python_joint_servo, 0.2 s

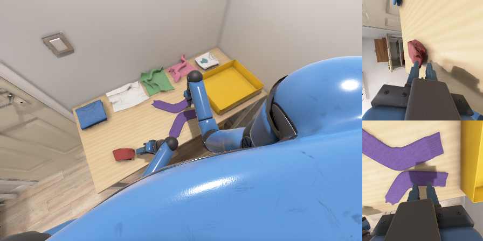R joints 12 13 96 0 -109 -11, 502 -301 111, 0 0 -100, 0 -100 0, 22. L joints -53 2 81 -51 -111 24, 367 103 49, 32 78 -54, -21 -50 -84, 20. Torso joints 726. Base. Camera 87 -27 851, 40 -19 -89, -43 -90 0
right.servo_j([0.201, 0.229, 1.677, 0.004, -1.905, -0.200])
right.gripper.move(0.022)
left.servo_j([-0.925, 0.032, 1.407, -0.883, -1.935, 0.423])
left.gripper.move(0.020)
torso.move(0.726)
base.move(0.000, 0.000, 0.000)

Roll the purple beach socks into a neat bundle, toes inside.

right.servo_j([0.201, 0.229, 1.675, 0.004, -1.904, -0.200])
left.servo_j([-0.943, -0.015, 1.526, -0.886, -1.912, 0.330])
